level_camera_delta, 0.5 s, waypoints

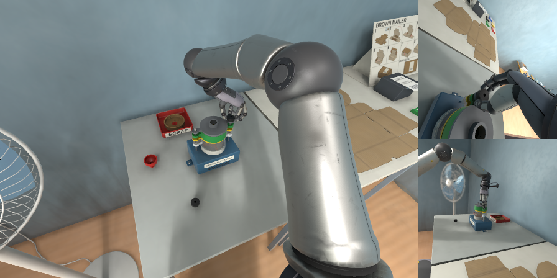R 71 409 466, 0 100 0, 99 0 -11, 22, tips 12 21 105, 20 55 105, 4 55 105, -8 36 47. Base. Head -22 48. Camera 581, 0 74 67, 100 0 0

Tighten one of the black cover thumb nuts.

R500500500500362500513t499494500i500507500m501506500r500498506 E501500
